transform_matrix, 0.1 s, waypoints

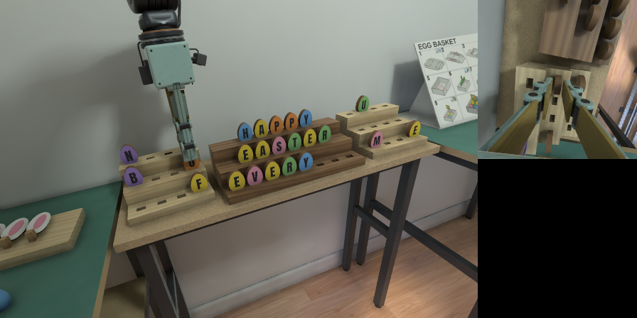R 938 205 913, 0 0 -100, -100 -6 0, 21. Base. Camera 370 234 1144, 86 -24 -44, -32 -94 -11
matrix: 0.062 -0.998 -0.001 0.938 -0.998 -0.062 -0.002 0.205 0.002 0.001 -1.000 0.913; gripper: 0.021
base: 0.000 0.000 0.000

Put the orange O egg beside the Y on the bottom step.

matrix: 0.062 -0.998 0.001 0.938 -0.998 -0.062 -0.002 0.205 0.002 -0.001 -1.000 0.912
